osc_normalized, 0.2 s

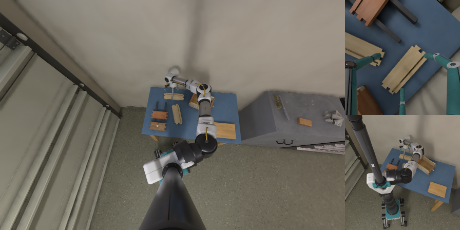R 664 -276 108, -6 12 -99, 95 -31 -10, 135, tips 0 -74 200, 64 37 199, -64 37 199. Base. Camera 29 -30 1224, 33 -13 -93, -38 -92 0

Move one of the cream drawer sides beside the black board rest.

[0.072, -0.141, -0.168, -0.088, -0.035, -0.122, -0.54, 0.000, 0.000, 0.000, 0.000, 0.000, 0.000, 0.000, 0.000, 0.000, 0.000, 0.000, 0.000]
